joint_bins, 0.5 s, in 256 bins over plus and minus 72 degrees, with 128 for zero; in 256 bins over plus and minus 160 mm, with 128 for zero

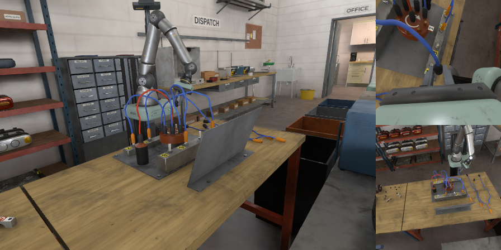R joints -31 13 -13 138 -37 50 111, 343 -14 204, -4 -54 -84, -90 -35 27, 21. Torso joints 590. Base. Camera 1258 -888 444, -66 69 -29, 73 68 -5

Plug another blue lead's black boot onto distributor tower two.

129 151 108 122 86 113 173 0 128 128 128 128
